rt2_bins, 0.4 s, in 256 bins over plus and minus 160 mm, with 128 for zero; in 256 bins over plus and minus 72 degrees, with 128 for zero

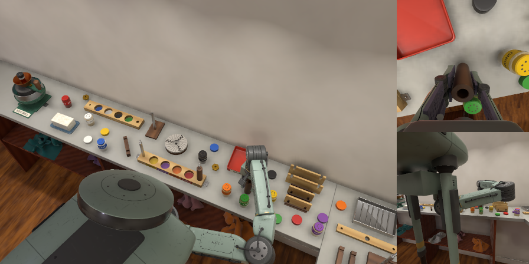R 640 -116 56, 0 0 -100, -2 -100 0, 30. Base. Camera -54 -419 1405, 46 39 -80, 63 -77 -1

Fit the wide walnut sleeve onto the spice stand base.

0 117 173 168 128 128 128 201 128 128 128
